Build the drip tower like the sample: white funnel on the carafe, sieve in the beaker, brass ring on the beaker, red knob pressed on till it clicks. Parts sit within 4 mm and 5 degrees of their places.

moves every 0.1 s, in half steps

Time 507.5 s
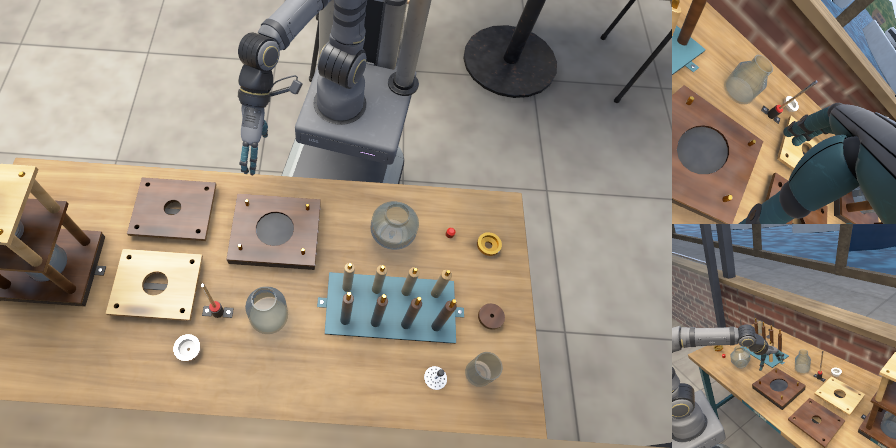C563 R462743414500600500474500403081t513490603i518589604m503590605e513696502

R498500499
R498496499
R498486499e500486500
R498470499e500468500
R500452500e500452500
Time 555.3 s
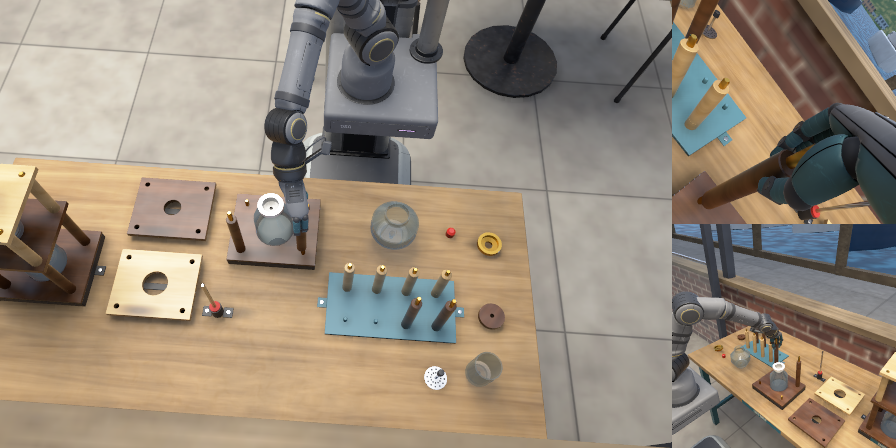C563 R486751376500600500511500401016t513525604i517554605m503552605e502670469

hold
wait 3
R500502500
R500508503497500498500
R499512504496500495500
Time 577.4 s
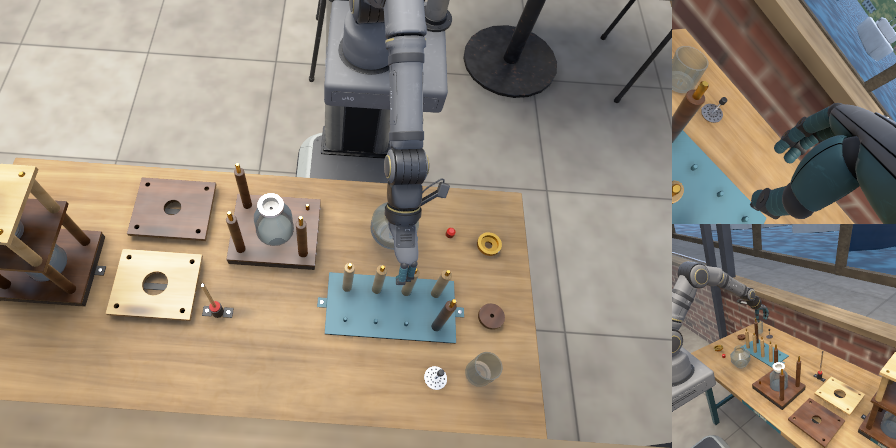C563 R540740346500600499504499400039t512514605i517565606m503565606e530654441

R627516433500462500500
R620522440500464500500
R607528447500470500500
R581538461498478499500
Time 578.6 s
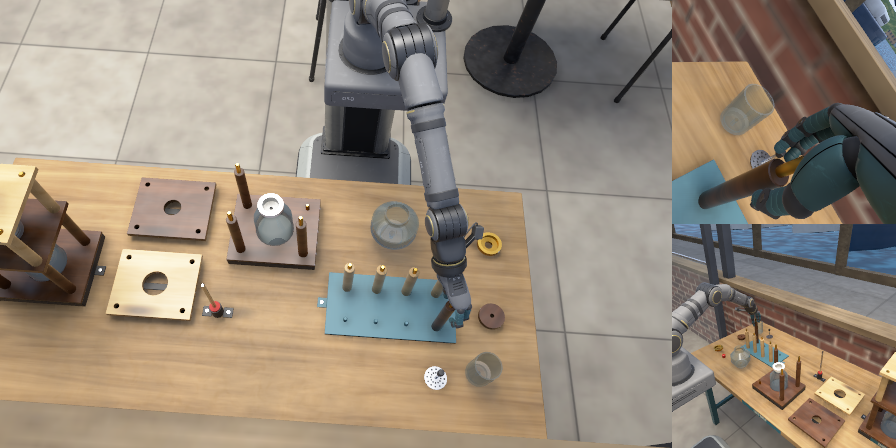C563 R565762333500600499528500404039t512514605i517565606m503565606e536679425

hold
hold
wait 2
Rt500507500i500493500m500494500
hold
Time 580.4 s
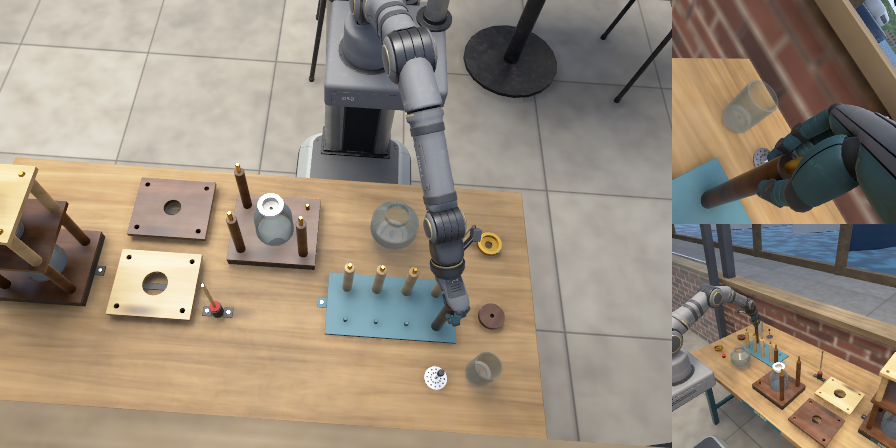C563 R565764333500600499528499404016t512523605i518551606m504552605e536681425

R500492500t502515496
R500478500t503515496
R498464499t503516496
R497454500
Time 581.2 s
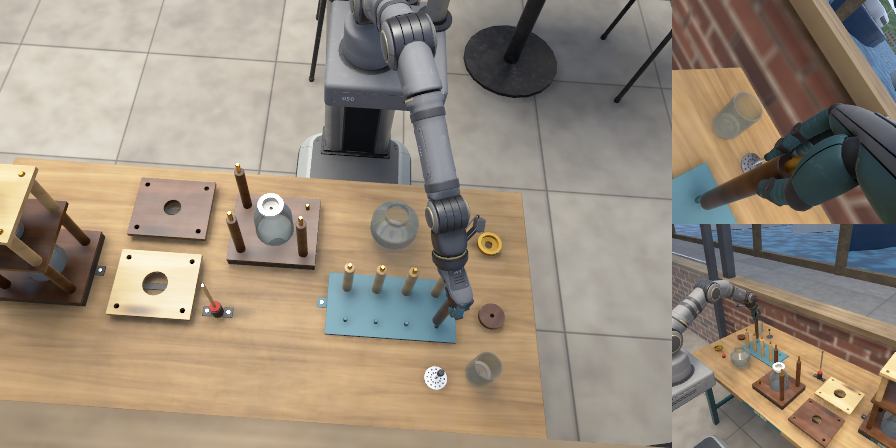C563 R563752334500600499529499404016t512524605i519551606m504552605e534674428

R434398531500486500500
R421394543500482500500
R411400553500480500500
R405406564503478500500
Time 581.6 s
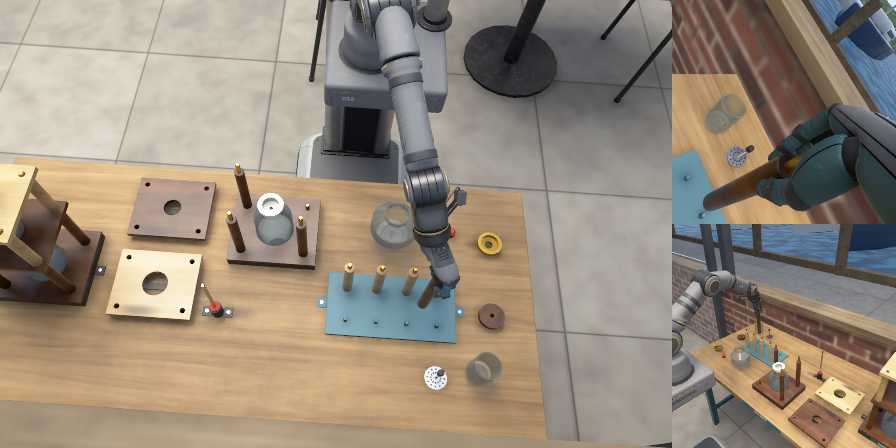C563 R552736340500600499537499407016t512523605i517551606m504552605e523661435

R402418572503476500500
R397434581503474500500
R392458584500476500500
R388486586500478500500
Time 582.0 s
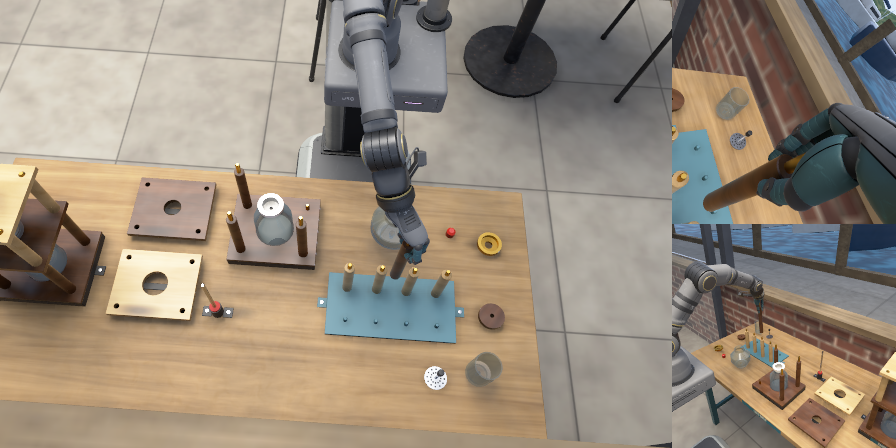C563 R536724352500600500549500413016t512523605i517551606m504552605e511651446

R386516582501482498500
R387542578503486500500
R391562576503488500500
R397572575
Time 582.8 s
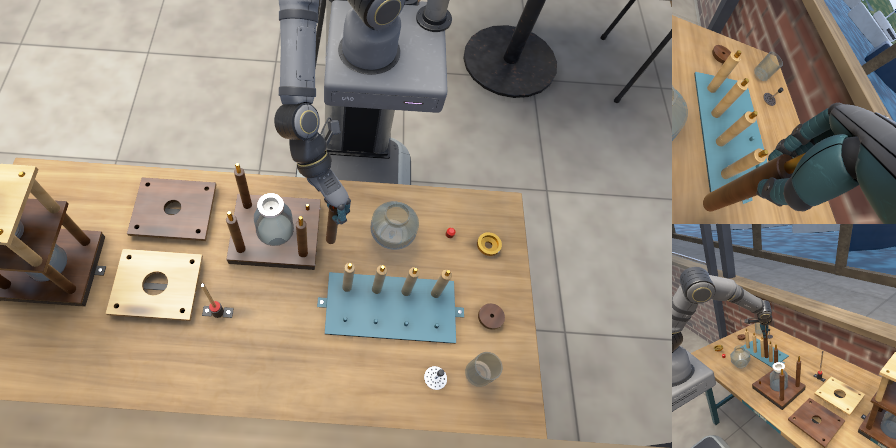C563 R503741379500600500559500419016t512523605i517551606m504552605e491651463

R431548613
R440540615
R450532607
R459526592
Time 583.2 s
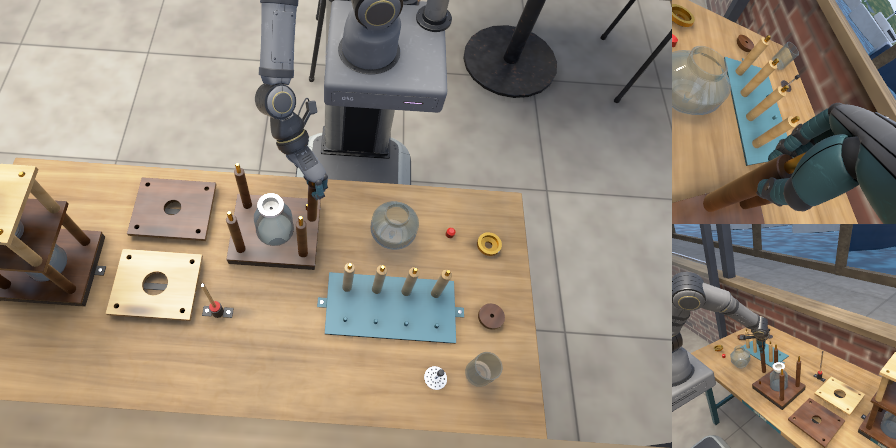C563 R493748397500600500559500420016t512523605i517551606m504552605e485651475

R473518567
R484510538
hold
hold
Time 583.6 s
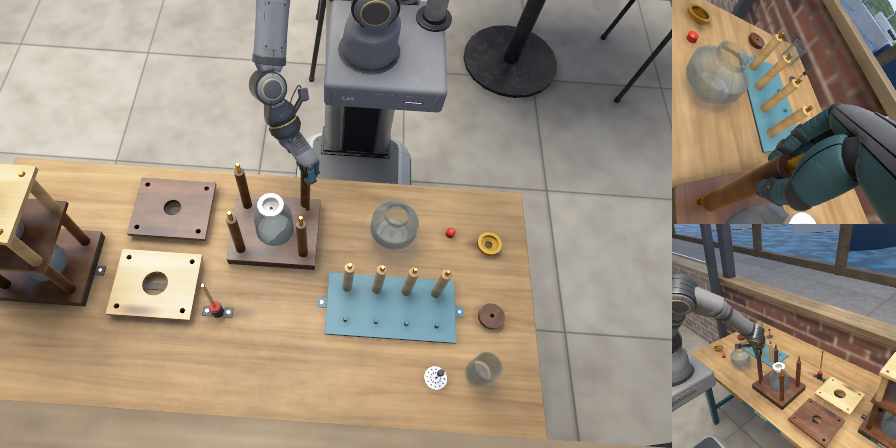C563 R489751406500600500559500420016t512523605i517551606m504552605e484650480

Rm500496499
hold
hold
hold
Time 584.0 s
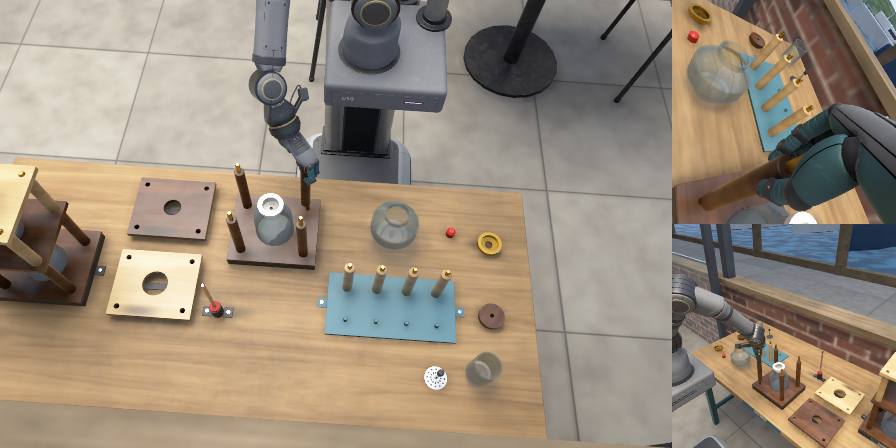C563 R489751406500600500559500420016t512523605i517551606m503552605e484650480

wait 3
R501502498500500497500
R501506498
R502512501498500496500
R502514501498500496500
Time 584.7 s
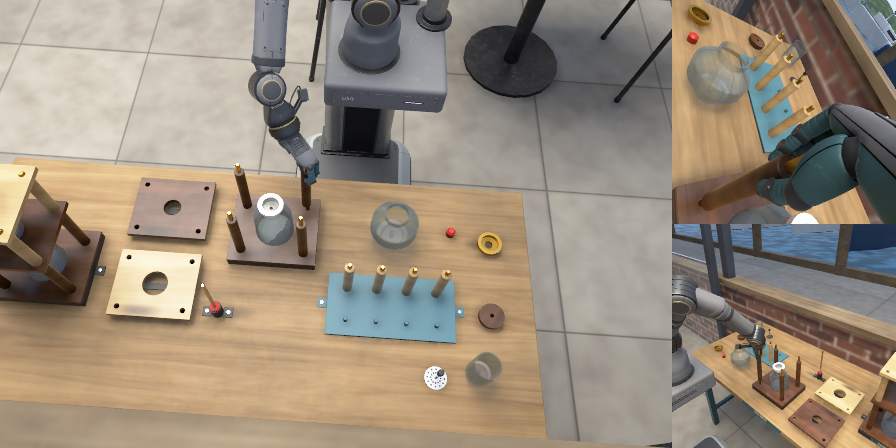C563 R489751406501600500559499420016t512523605i517551606m503552605e483651480

R502516501
R500514500
R500516500
R500514500
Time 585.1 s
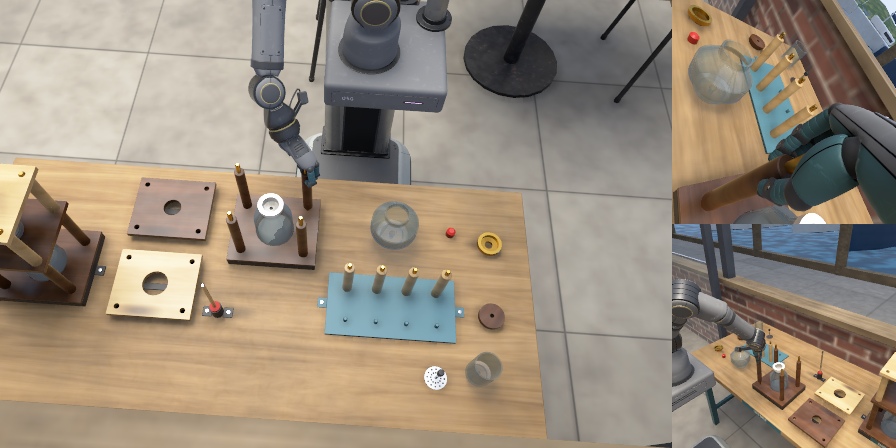C563 R489754406503600499559498420016t512523605i517551606m503552605e481653480

R500514500
R501514498
R500516497
R500516497
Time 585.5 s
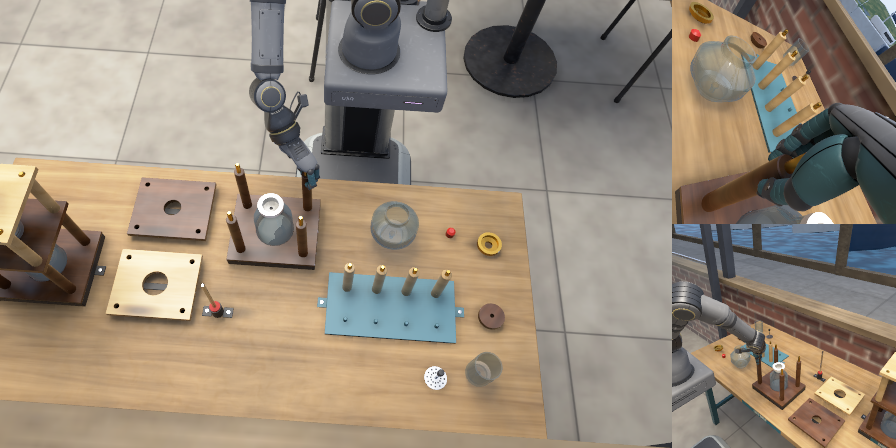C563 R489757406503600499559498420016t512523605i517551606m503552605e479655480

R498514499
R500514500t502518494i500485494
hold
hold
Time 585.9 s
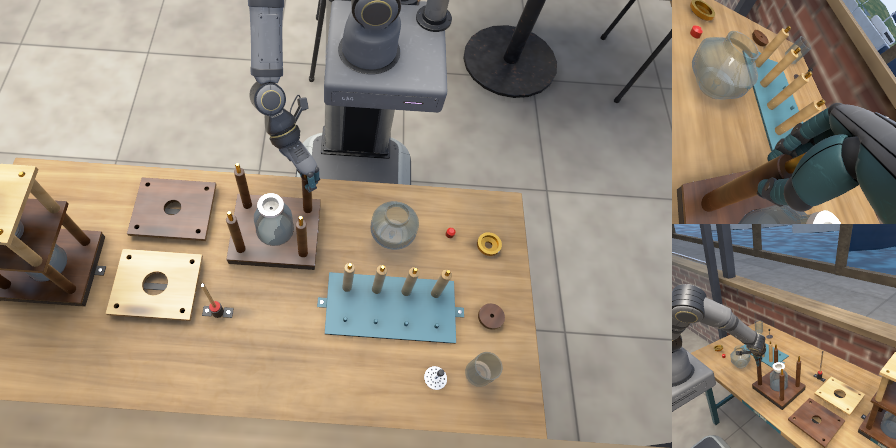C563 R489759406503600499559498420015t512523605i518551606m503552605e478656479

R500498500
hold
hold
R500500497
hold
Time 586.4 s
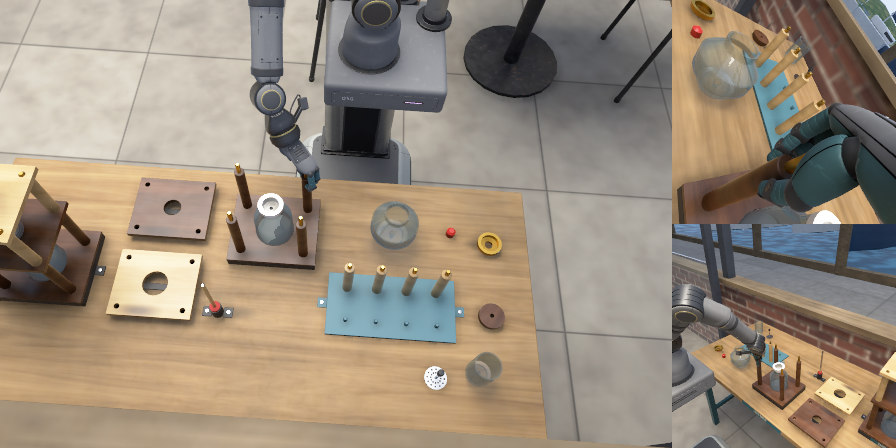C563 R489759406503600499559498420015t511523605i519550606m503552605e478656479

hold
Rt503512497i499491497m500497499
R500500500t501503500i500498500m500499500
Rt500499500i500501500m500501500
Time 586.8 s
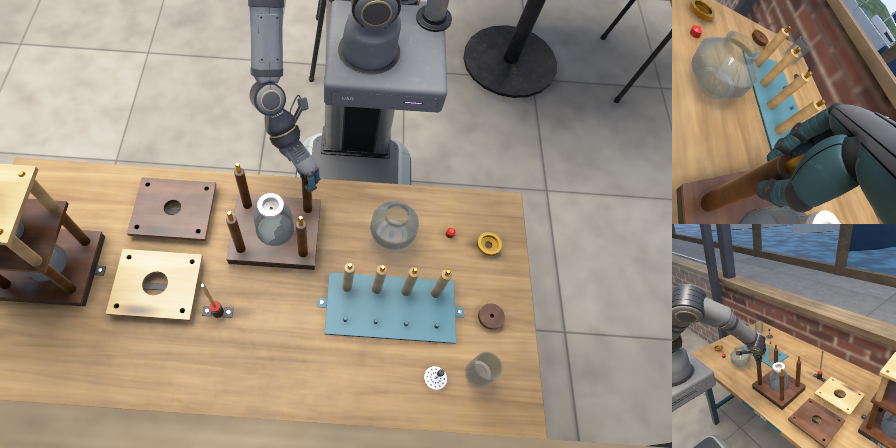C563 R489759406503600499559498420017t512522605i519551606m503552606e478656479

Rt500499500i500501500m500502500
Rt500499500i500502500m500502500
Rt500498500i500502500m500503500
Rt500494499i500509499m500507500
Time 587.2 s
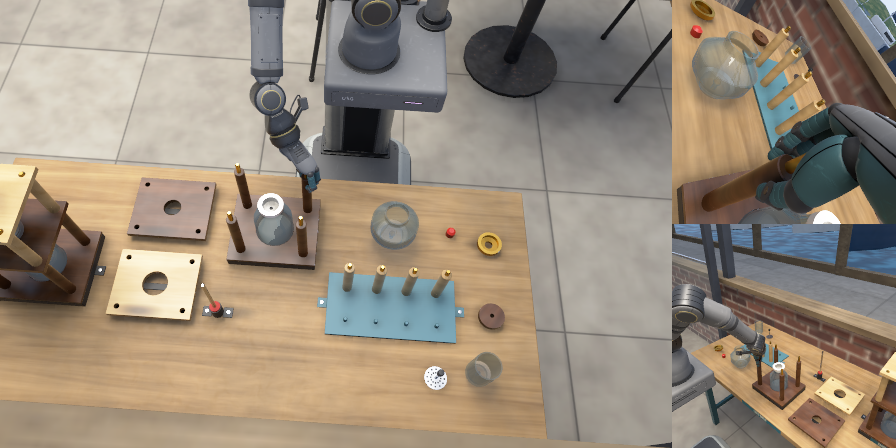C563 R489759406503600499559498420022t512520605i519554606m503555606e478656479

Ri499508499
Rt501498500
hold
hold
hold
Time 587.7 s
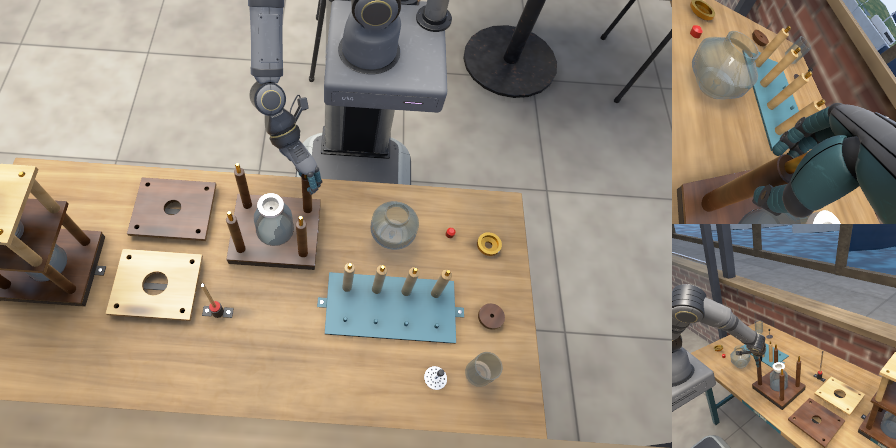C563 R489759406503600499559498420032t512517605i518561605m503561606e478656479

R500474500t500498500i500503500m500504500
R500450500t500492500i500509500m500509500
R500428500t500486500i500514500m500514500
R498422499t501483500i500516500m500517500
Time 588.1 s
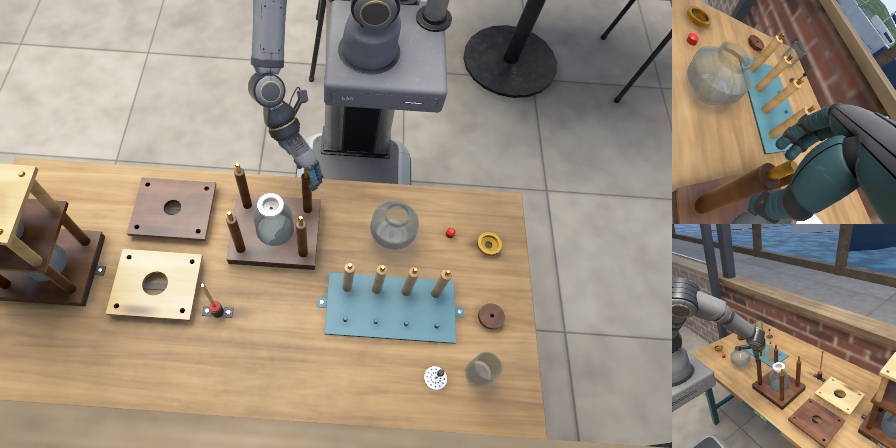C563 R489751406502600499559498420052t512507605i518572606m503572606e482652481

R484426501500502500500t501486500i500513500m500514500
R466438502500506500500
R431462506500514500500
R400486508500520500500
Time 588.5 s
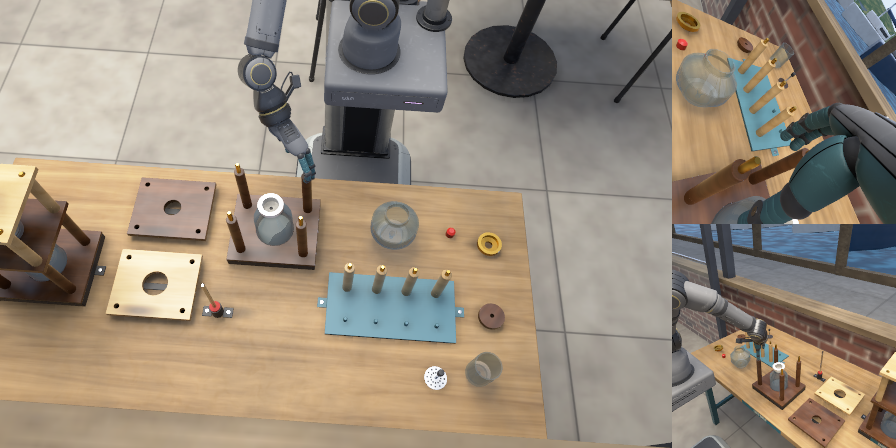C563 R483742406502600499556498417074t513496605i518583605m503583606e488647484

R376506510500526500500
R367518508502530501500
R365528507502532501500
R366538502502532501500
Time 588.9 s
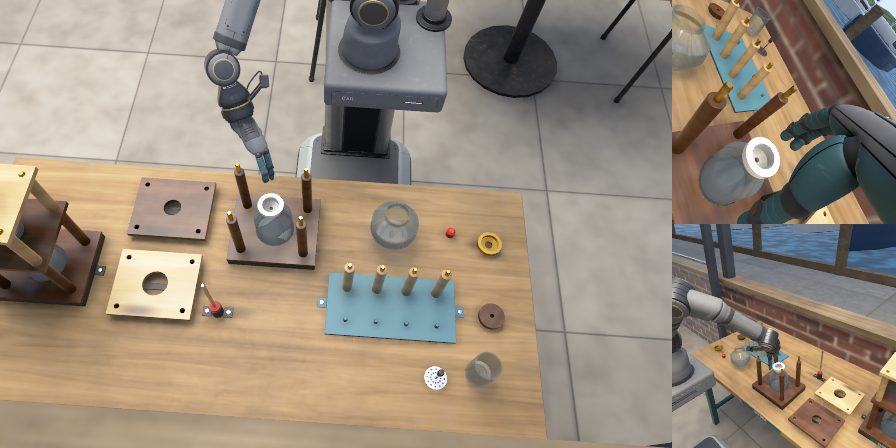C563 R462744408502600499542498409074t513496605i518583605m503583606e482651484

R369548502502532501500
R373558503500530503500
R380568508500530503500
R384576511500530503500
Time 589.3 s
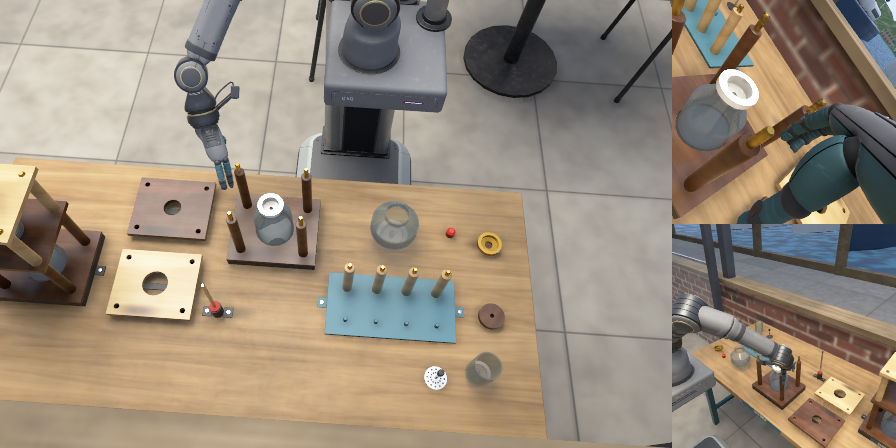C563 R441754409502600499526498403074t513496605i518583605m503583606e473661483

R389582515500530503500
R393586520500528503500
R396590525500528503500
R401590529502526501500
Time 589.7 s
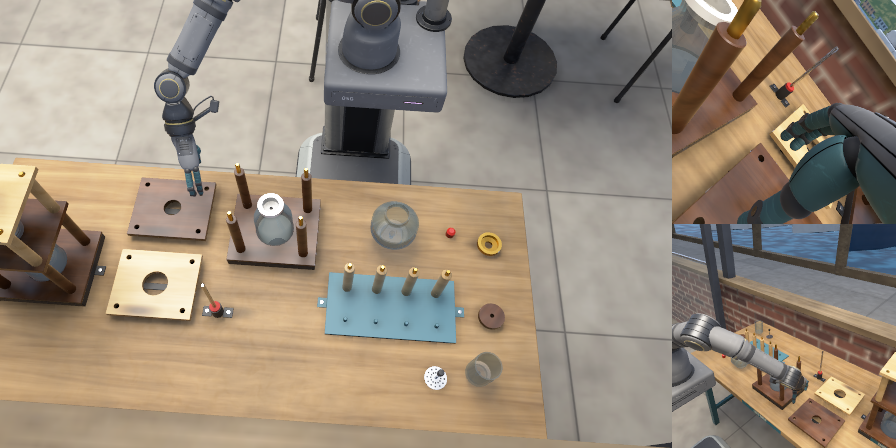C563 R424768412501600499510499401074t513496605i518583605m503583606e466674481

R407588531502526501500
R414582531502524501500
R427570528500520503500
R442558521500518503500
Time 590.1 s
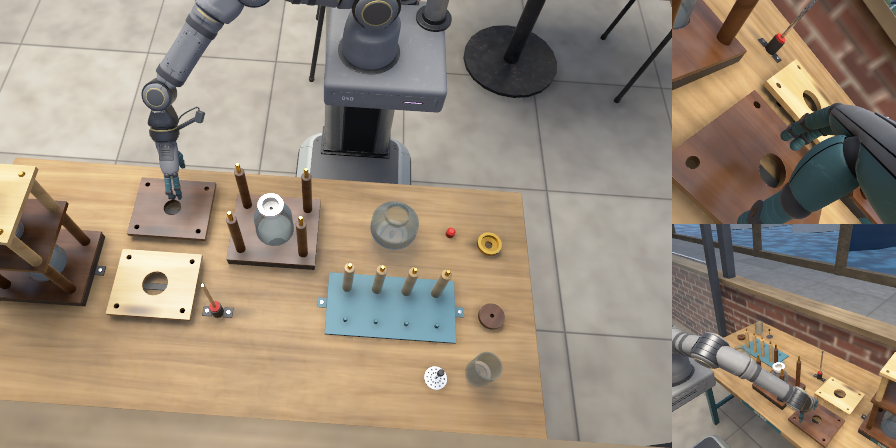C563 R410781417501600500497500400074t513496605i518583605m503583606e461688479

R462536514
hold
hold
hold
R501500498
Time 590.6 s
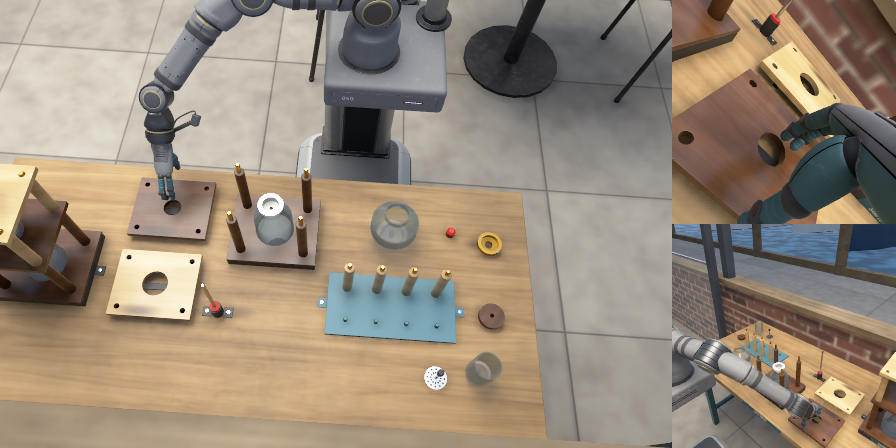C563 R406784419500600500494500400074t513496605i518583605m503583606e460693479

hold
R500510497
R498526496
R496540495
R496546495
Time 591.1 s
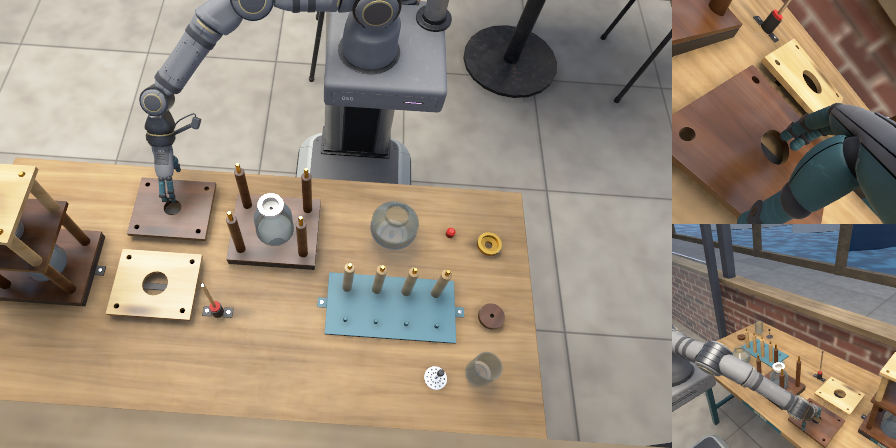C563 R406787418500600500494500400074t513496605i518583605m503583606e460696478

R500544497
R501538498
R500528500
hold
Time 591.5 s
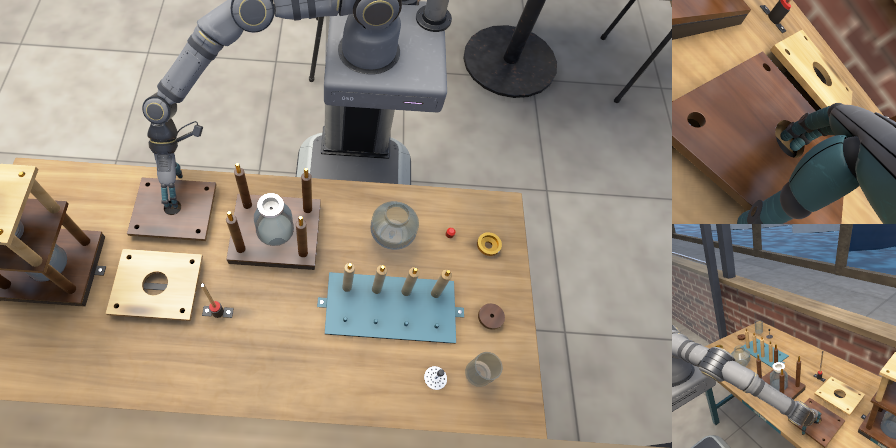C563 R406794418500600500494500400074t513496605i518583605m503583606e460702477

hold
R501500498
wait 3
Rt500502500i500497500m500498500
Rt500504500i500495500m500496500
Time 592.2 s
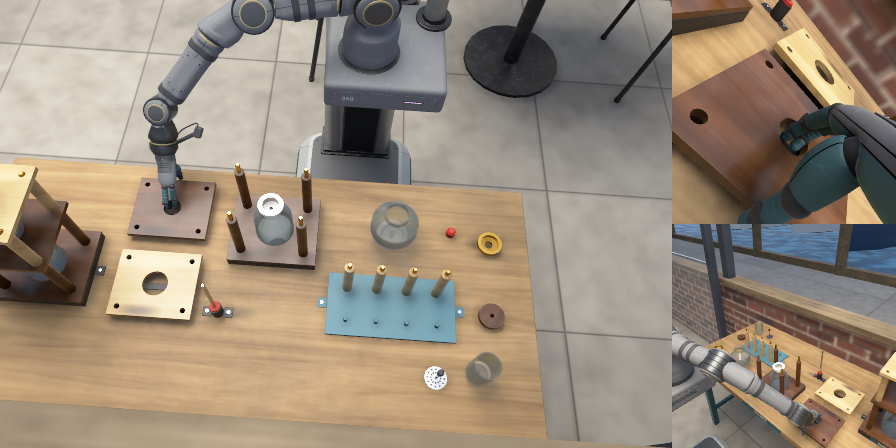C563 R406795418500600500494500400072t513497605i518581606m503582606e460703476

hold
Rt499503500i500496500m500496500
Rt499503500i500496500m500496500
Rt500503500i500496500m500496500
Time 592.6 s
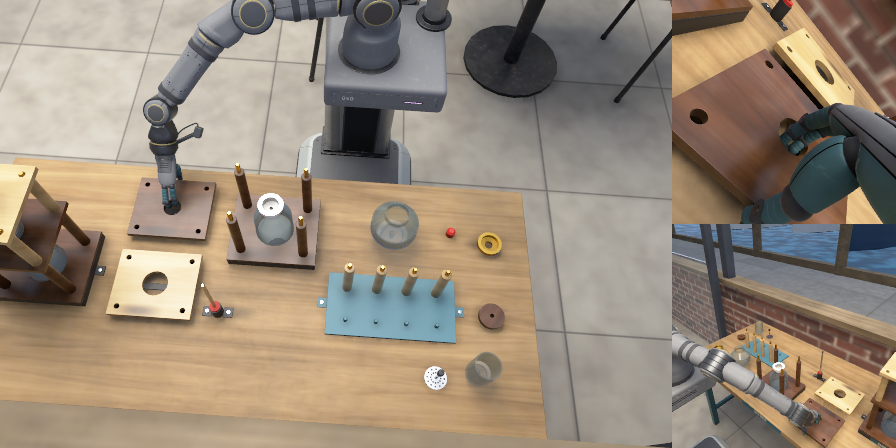C563 R406795418500600500494500400062t513501605i518575605m503577606e460703476

Rt500501500i500496500m500496500
Rt500497500i500495500m500495500
Rm500495500
Ri500495500m500495500
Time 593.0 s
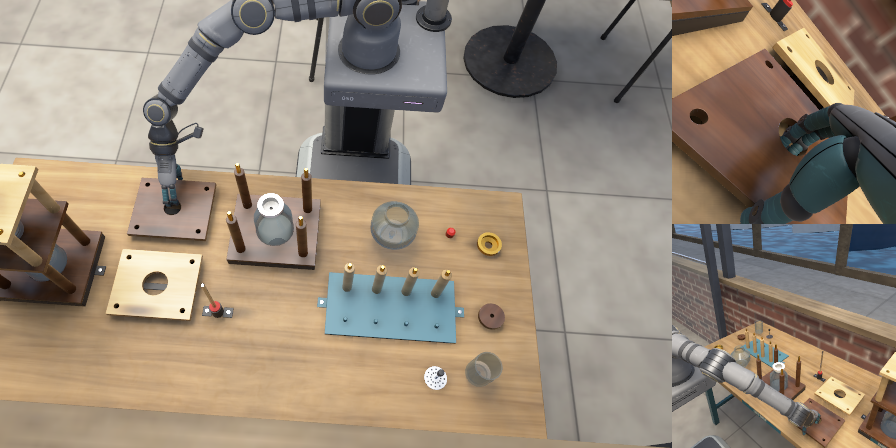C563 R406795418500600500494500400059t513499605i518570605m503572606e460703476

Rt500498500i500501500m500495500
Rm500494500
Ri500499500m500499500
Rt501514501i499489499m500496499
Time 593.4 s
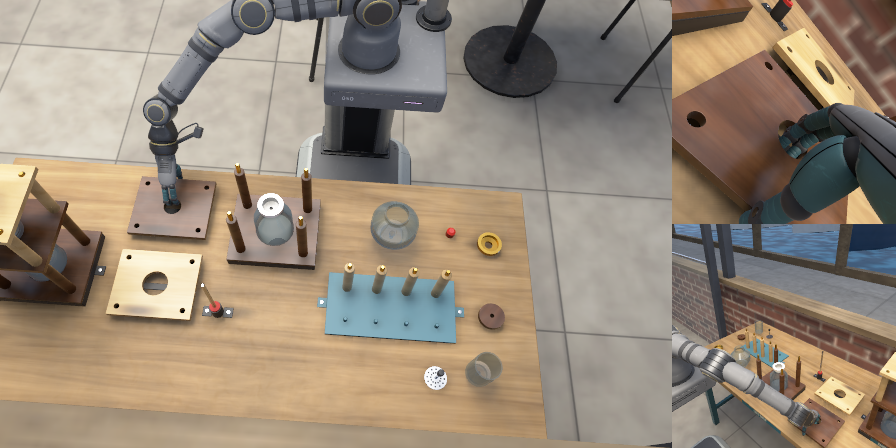C563 R406795418500600500494500400059t512497605i518570605m503568606e460703476

Rt501530499i499480497m500492497
Rt502540495i499476494m500487496
hold
Rt502538494i500475494m501486496
hold
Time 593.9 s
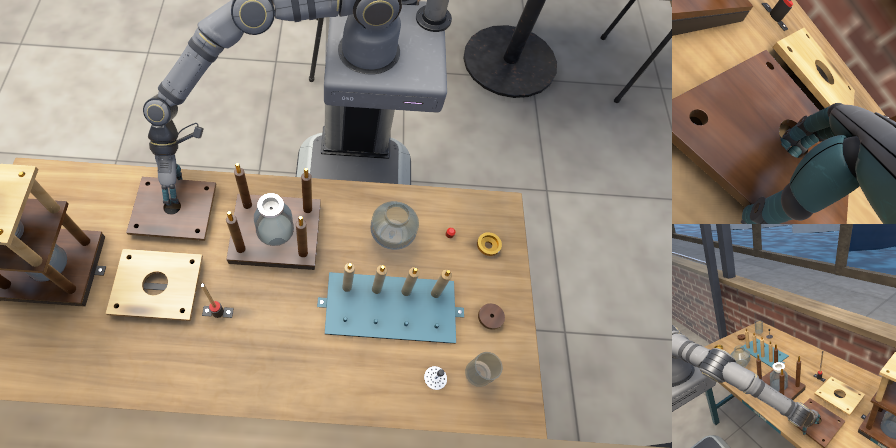C563 R406795418500600500494500400052t513502605i517566605m504567605e460703476

R501486498
R501472498
R501456498
R501446498
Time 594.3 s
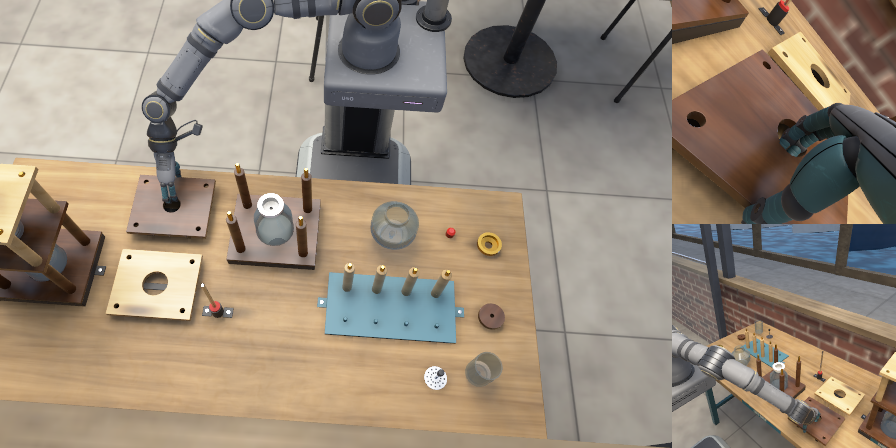C563 R406791418500600500494500400052t512502605i518566605m504567605e460700477

R504430498
R508414496
R516392492
R522378487
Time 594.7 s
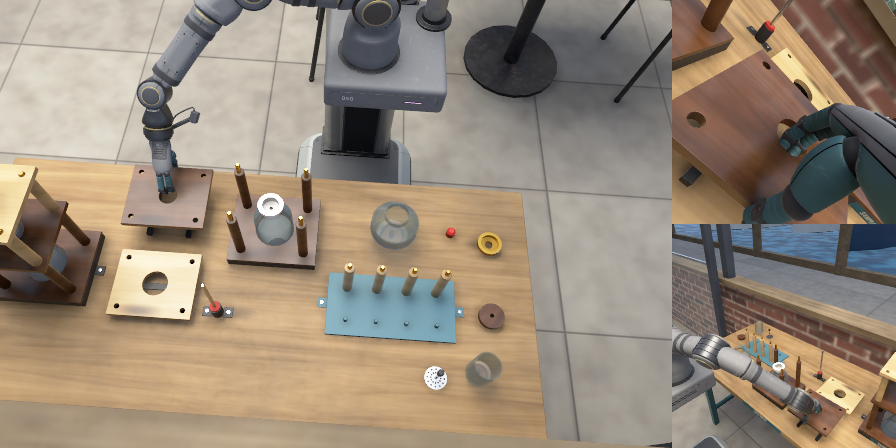C563 R407777417500600500494500400052t512502605i518566605m504567605e461689479

R529368484
R536366482501500498500
R544368481
R554372478
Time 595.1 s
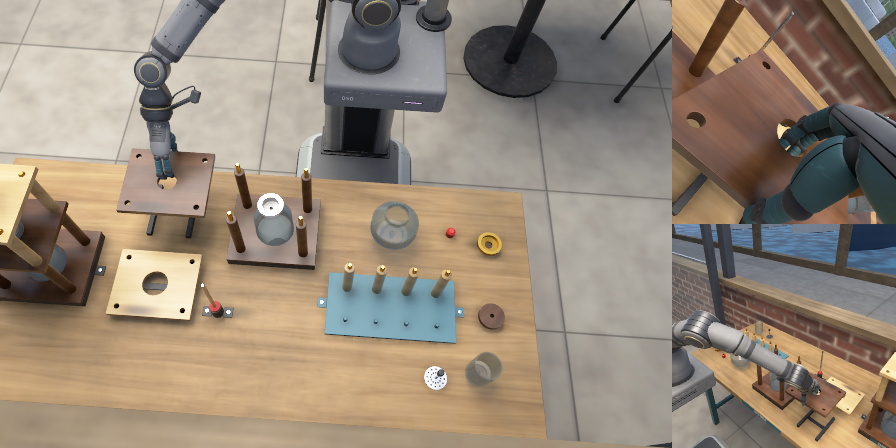C563 R413756414500600501493501400052t512502605i518566605m504567605e467672480

R567380477
R581390475500500500500t504538494
R600412472
R614432470
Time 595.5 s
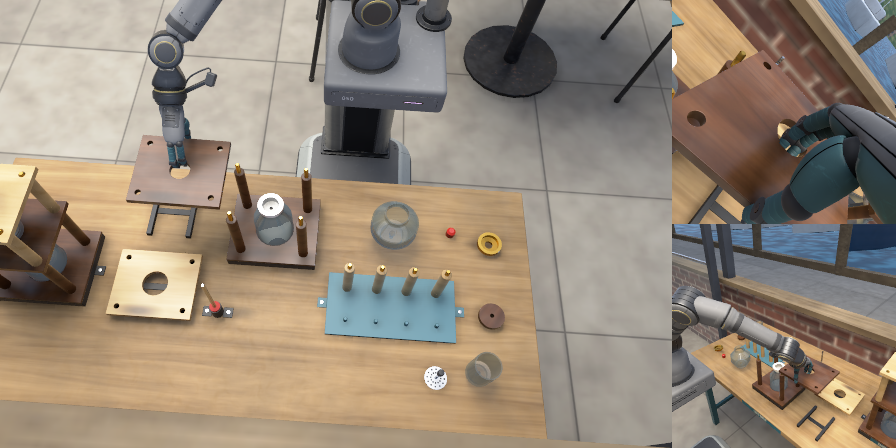C563 R426739410500600501493501400052t513502605i518566605m504567605e477657480

R627456470
R632472474
R635488476
R636500479
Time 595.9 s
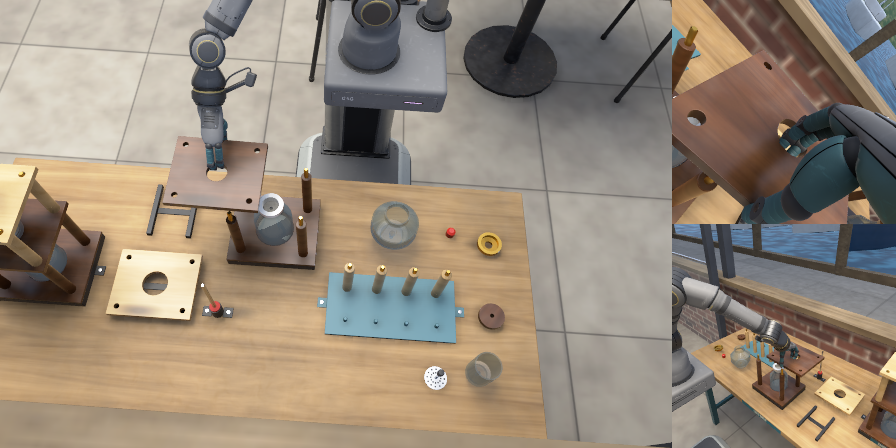C563 R448734406500600501493501400052t513502605i518566605m504567605e490646481

R629514481
R618526486
R597536490
R574538495
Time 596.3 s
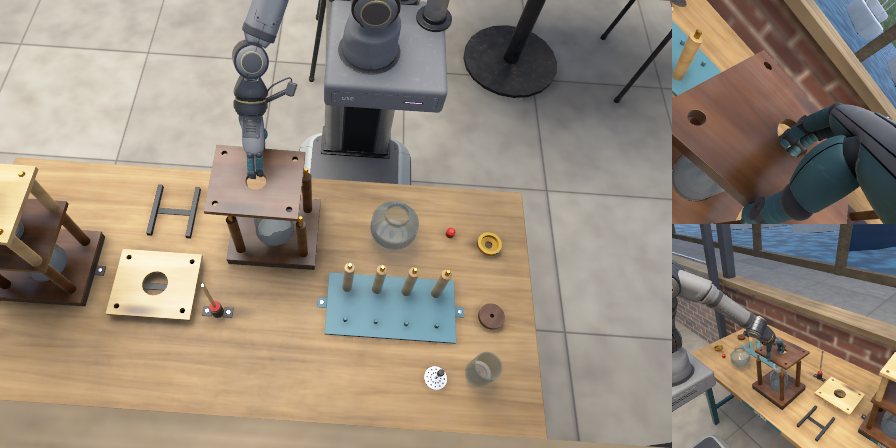C563 R466739404500600501493501400052t513502605i518566605m504567605e497642481

R545528496
hold
hold
hold
hold
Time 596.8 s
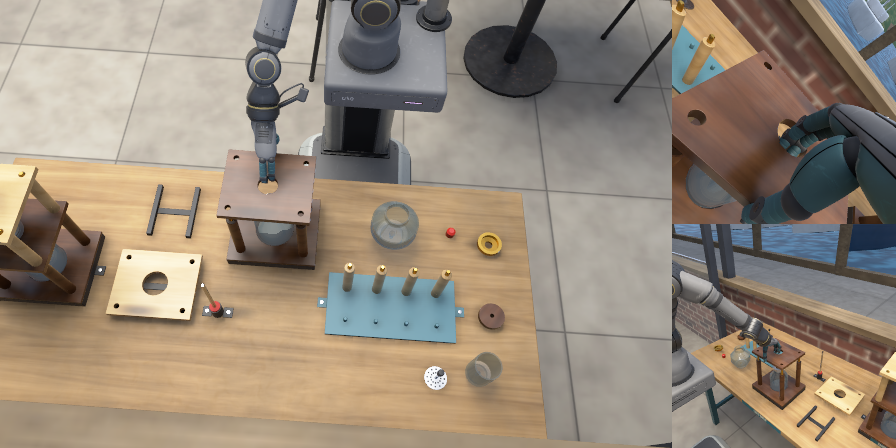C563 R470742403500600501493501400052t513502605i518566605m504567605e497642480

R498500499
R497504500498500499500
R497508500497500498500
R497512500495500496500
R498512499
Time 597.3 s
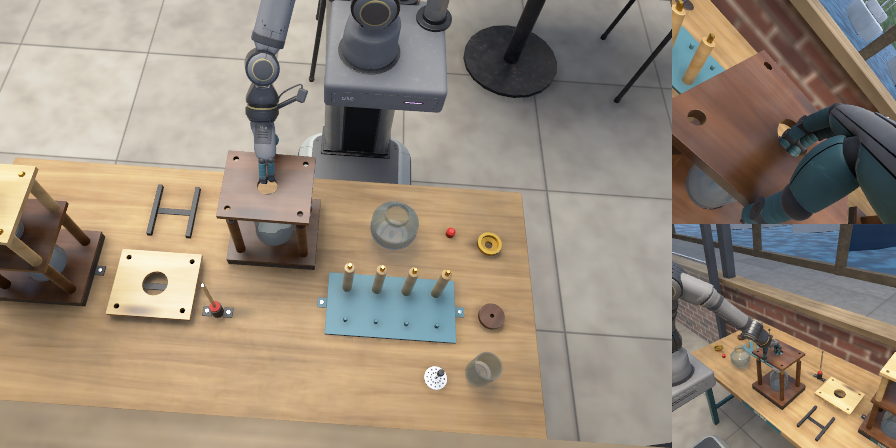C563 R470743404501600500493500400052t513502605i518566605m504567605e495643481

R498514499
R500514497
R501514498t502537494m499486497
R501514498
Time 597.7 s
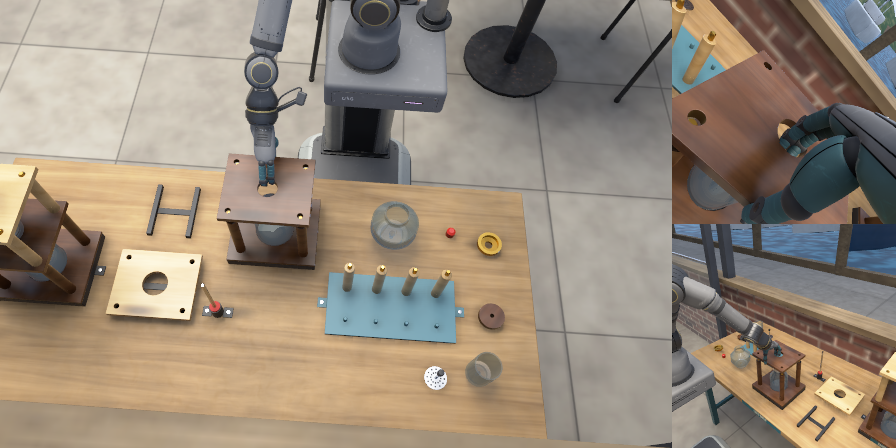C563 R470745403502600499493499400052t513502605i518566605m504567605e492645482

R500514500
R500514500
R500514500
R501512498
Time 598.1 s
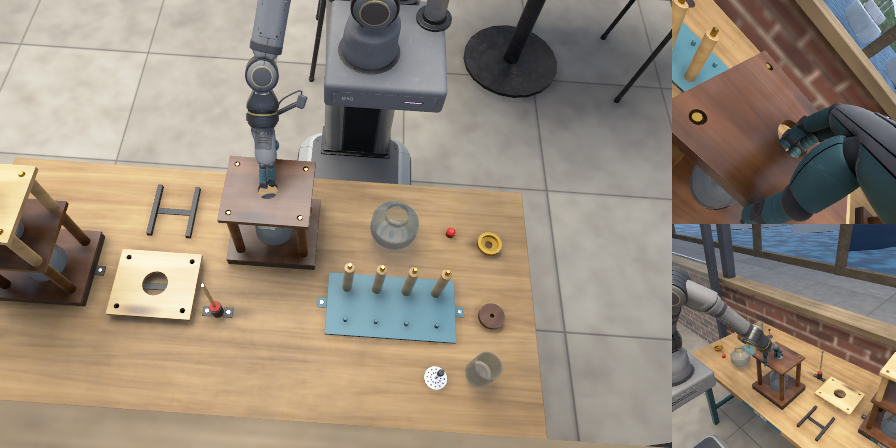C563 R470748404502600499493499400052t513502605i518566605m503566606e490646482

R501514498
R498514499
R498514499
R498514499
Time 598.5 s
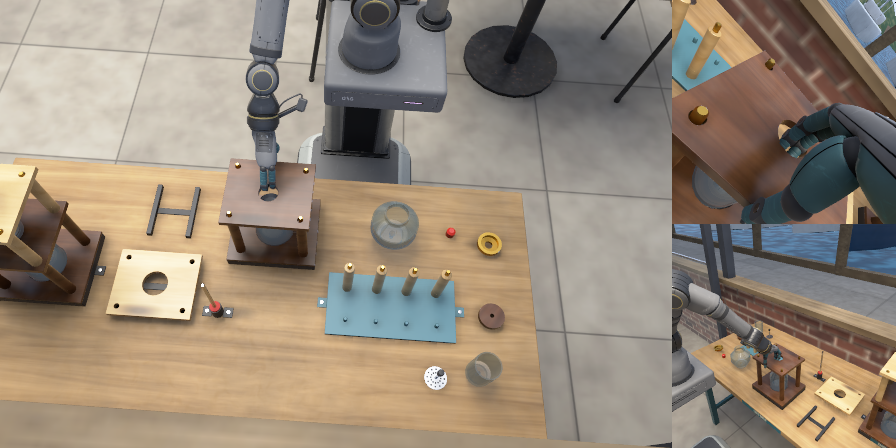C563 R470750404502600499494499400052t513502605i518566605m503566606e487648482

R500512500
R500510500
R500506500
hold
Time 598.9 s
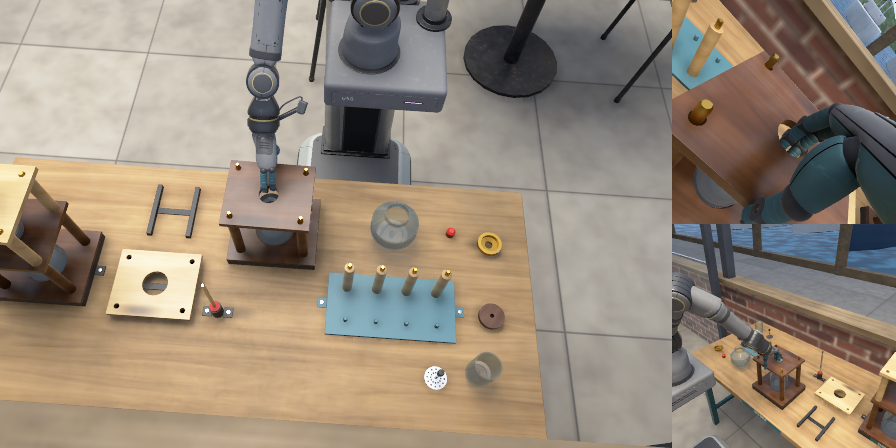C563 R470752404502600499494499400052t513502605i518566605m503566606e485649482

hold
R498498499
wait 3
Rt501538494m500487497
R501500498
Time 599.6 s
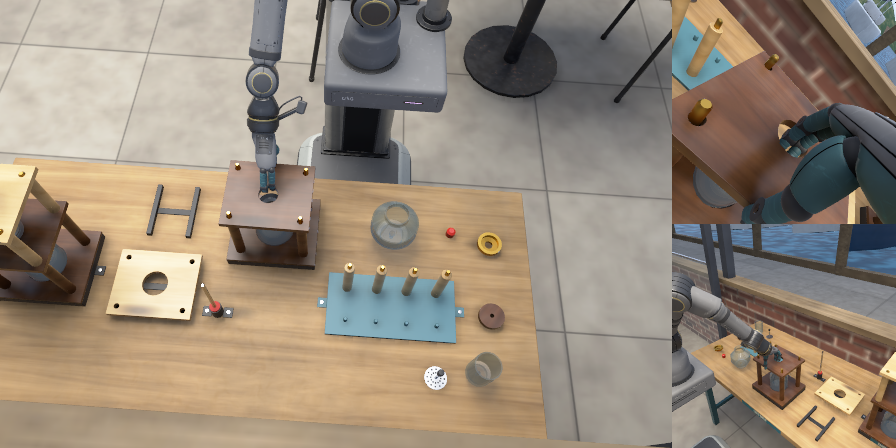C563 R470752404502600499494499400052t513502605i518566605m503567606e485649482

Rt500521499i500486497m500493498
R501502498t501502500i500499500m500499500
Rt501499500i500501500m500501500
Rt501499500i500502500m500502500
Rt500499501i500502500m500502500
Rt500499501i500502500m500503500
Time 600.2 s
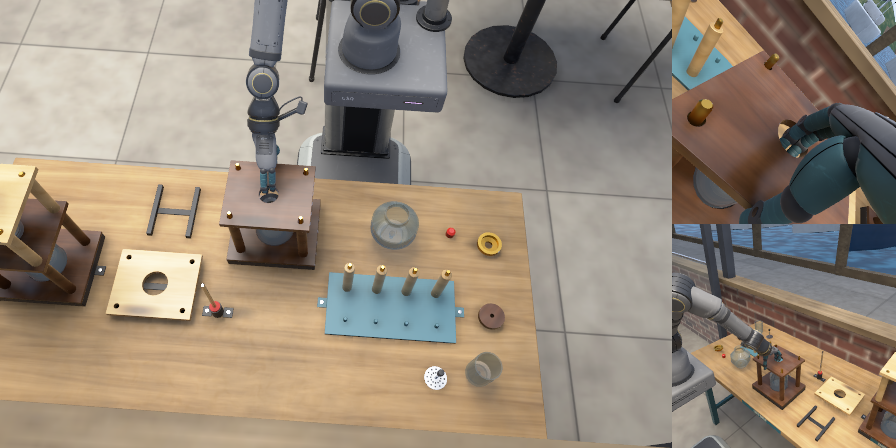C563 R470752403502600499494499400058t513498605i518568605m503569606e485649482

R500496500t500493499i500511500m500510500
R500484500i500513500m500513500
R500470500
R500458500t500499500
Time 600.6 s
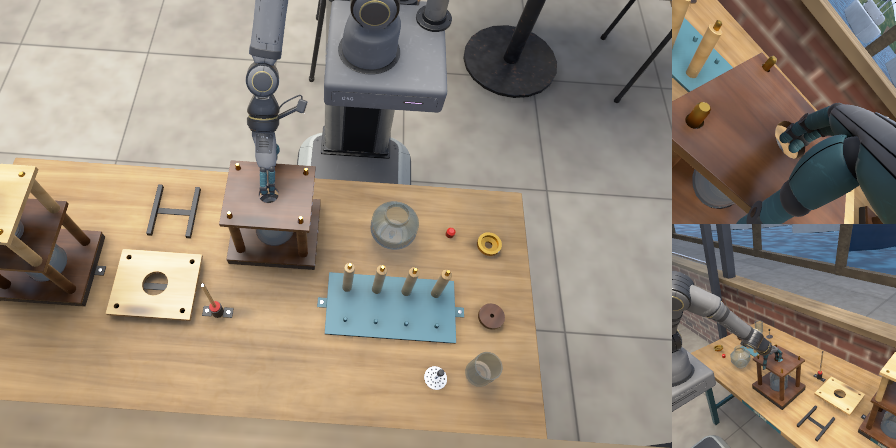C563 R470750404502600499494499400076t513492604i518581606m503581606e487648482

R500460497t500501501
R500472497t500503501
Rt500504501
Rt500504500
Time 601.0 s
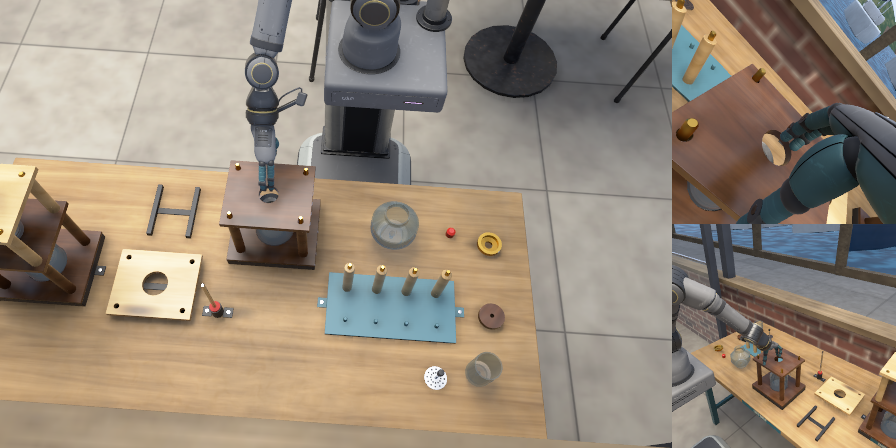C563 R470745403502600499493499400075t513494605i518582605m503582606e492645482

hold
R500500500
R502498497500498500500t500499500i500501500
R514488478500496500500
